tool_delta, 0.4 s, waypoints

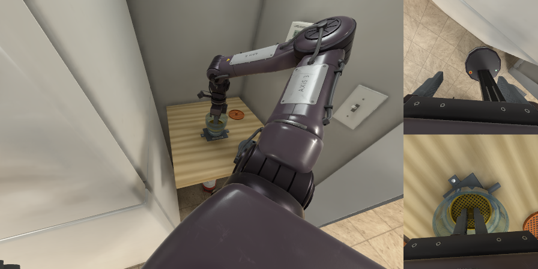R 75 453 544, 0 100 0, 29 0 96, 12. L -304 261 -46, 0 100 0, 72 0 70, 110. Base. Head -54 45. Camera 530, 0 70 71, 100 0 0

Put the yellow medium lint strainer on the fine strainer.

R500500500500500500521 L500500500 B500500500 E500500
